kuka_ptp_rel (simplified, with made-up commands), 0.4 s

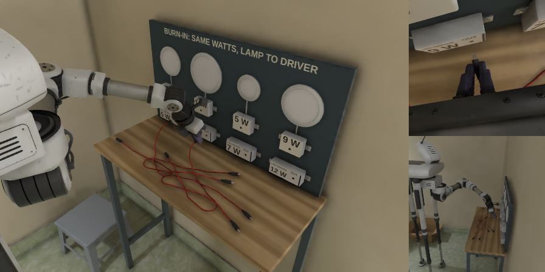R joints -66 98 100 114 108 60 -54, 783 83 64, 45 -1 -89, -1 -100 0, 10. Torso joints 635. Base. Camera 117 -538 680, 63 55 -55, 66 -75 0

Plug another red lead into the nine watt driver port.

PTP_REL {A1 2.31, A2 -0.58, A3 -0.02, A4 -4.07, A5 -1.23, A6 -0.29, A7 2.53}
GRIP(0.4)
